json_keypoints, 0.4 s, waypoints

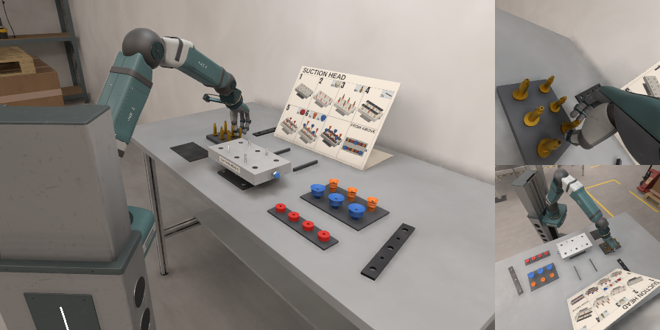R 623 -299 51, 0 0 -100, 87 -49 0, 23, tips 15 28 124, 24 66 125, 6 66 125. Base. Camera -639 -385 511, 90 4 -43, 4 -100 -1
{"arm": {"points": [623.2, -299.0, 171.2, 604.2, -288.4, 51.3, 642.0, -309.6, 51.2], "thumb": [15.3, 27.5, 124.2], "index": [23.5, 66.0, 125.1], "middle": [6.3, 65.8, 124.9]}, "base": [0.0, 0.0, 0.000]}

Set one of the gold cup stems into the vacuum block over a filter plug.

{"arm": {"points": [622.9, -299.1, 171.3, 608.0, -290.7, 51.3, 637.8, -307.5, 51.3], "thumb": [15.3, 32.5, 124.2], "index": [23.5, 62.0, 125.1], "middle": [6.3, 61.8, 124.9]}, "base": [0.2, 0.0, 0.000]}
